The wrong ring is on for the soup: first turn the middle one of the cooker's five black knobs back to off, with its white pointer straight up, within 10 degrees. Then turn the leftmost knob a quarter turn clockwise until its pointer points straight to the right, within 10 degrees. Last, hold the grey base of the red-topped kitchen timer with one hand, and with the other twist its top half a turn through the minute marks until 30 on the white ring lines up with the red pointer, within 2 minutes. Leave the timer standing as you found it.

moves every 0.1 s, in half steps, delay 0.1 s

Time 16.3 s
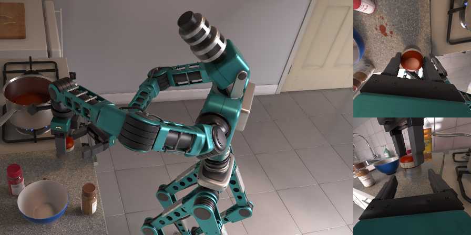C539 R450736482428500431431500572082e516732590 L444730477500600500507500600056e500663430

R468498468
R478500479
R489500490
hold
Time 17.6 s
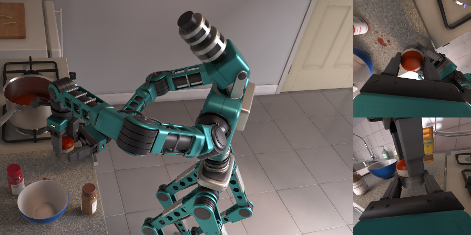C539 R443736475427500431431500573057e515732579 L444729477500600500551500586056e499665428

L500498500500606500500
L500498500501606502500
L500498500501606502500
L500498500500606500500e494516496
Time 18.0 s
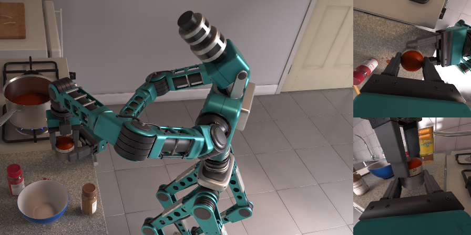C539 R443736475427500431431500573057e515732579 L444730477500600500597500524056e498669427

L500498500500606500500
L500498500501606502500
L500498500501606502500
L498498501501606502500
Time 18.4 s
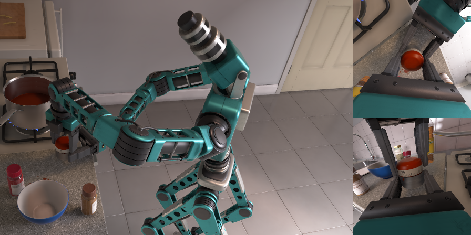C539 R443736475427500431431499573057e515731579 L444730477500600500585500447056e498671426

L498498501501606502500
L500498500501606502500
L500498500501602502500e503490503
L500498500501580502500
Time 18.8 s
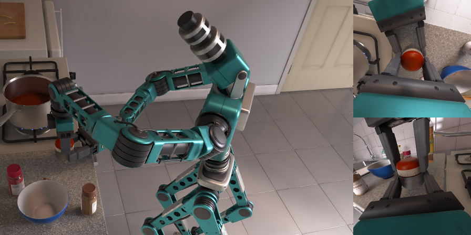C539 R443736475427500431431499573057e515731579 L444730477500600500523500403056e497673425

L498496501501556502500
L498498501501530502500
hold
hold
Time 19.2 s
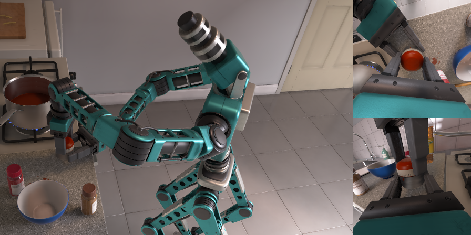C539 R443736475427500431431499573057e515731579 L444730477500600500488500401056e498671426

L500498500501502502500
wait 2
R502498499499498498525
hold
L499498503
hold
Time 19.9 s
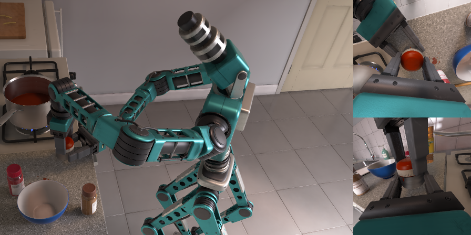C539 R443736475427500431431499573057e515731579 L444730477501600500488500401056e498671426

hold
hold
R502500504
R514500516
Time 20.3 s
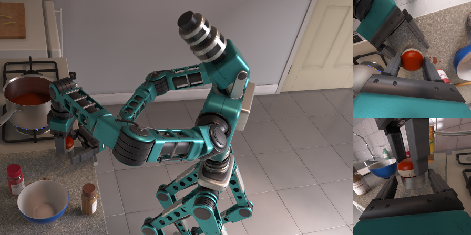C539 R443736475428500431431500572082e515731580 L444730477500600500487500401056e498671426

R531500530 L502500499
R550500548 L504512500
R561500558 L509526500
R551500551 L508536499
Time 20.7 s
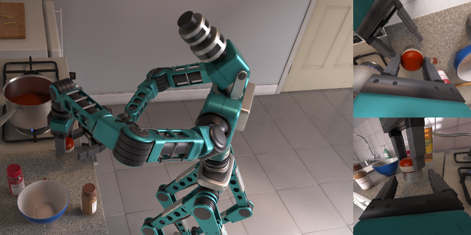C539 R450736482428501431431500572082e516731588 L445731477500600500487500401056e498672425

R538500536 L504540498
R521502517 L502534499e496498506
L501524502500500500525e499490507
L501510502500500500500
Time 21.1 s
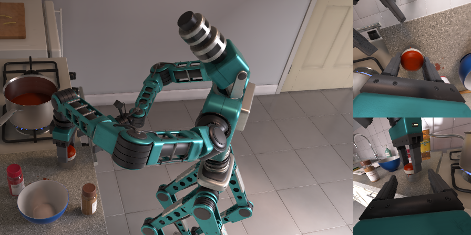C539 R458736490428501431431500572082e518732599 L446739477500600500487500401056e497673425

R500500500
hold
hold
hold
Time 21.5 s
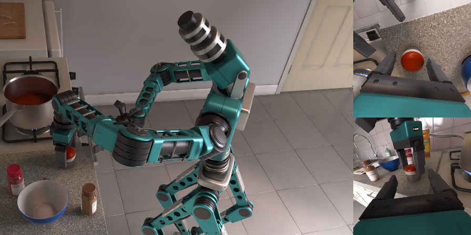C539 R458736490428500431431500572082e519732599 L446741477500600500487500401081e497672426

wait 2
L500480500
L500458500
R500498500 L502438499500500509500
L506426499502500519500
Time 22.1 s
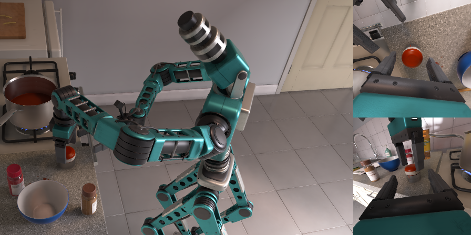C539 R458736490428500431431500572082e519732599 L446735477499600500487500401081e498671426

L519428498503500527500
L530438498502500530500
L528454499502500523500
L522468499500500515500
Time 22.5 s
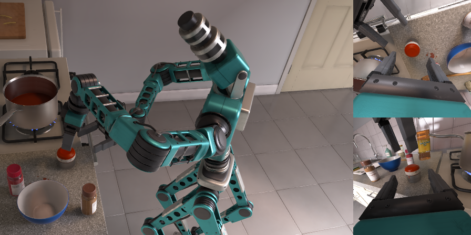C539 R458736490428500431431500572082e519732599 L450720476479598502487499401081e507667419

L511484500
hold
L500500500500500500500
hold
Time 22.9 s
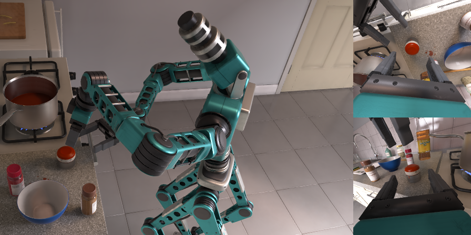C539 R458736490428500431431500572082e519732599 L453717476474597502487499401081e510667416

hold
hold
hold
hold
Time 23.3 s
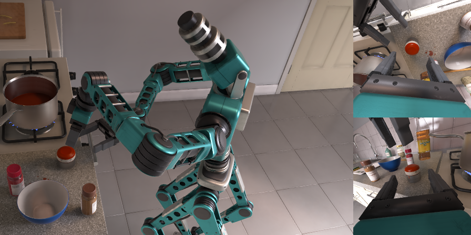C539 R458736490428500431431500572082e518732599 L453717476474597502487499401081e511667416

hold
hold
hold
hold
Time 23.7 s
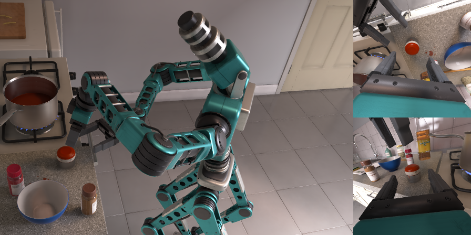C539 R458736490428500431431500572082e518732599 L453717476474597502487499401081e510667416

hold
hold
hold
hold
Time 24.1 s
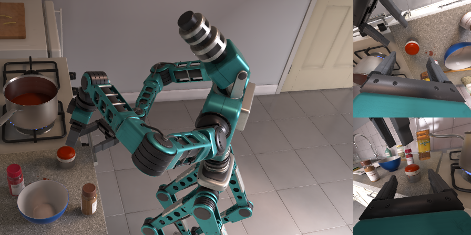C539 R458736490428500431431500572082e518732599 L453717476474597502487499401081e510667416

hold
hold
hold
hold
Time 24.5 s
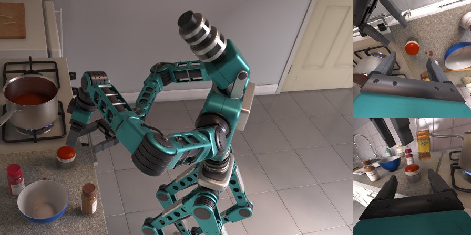C539 R458736490428500431431500572082e518732599 L453717476474597502487499401081e510667416

done
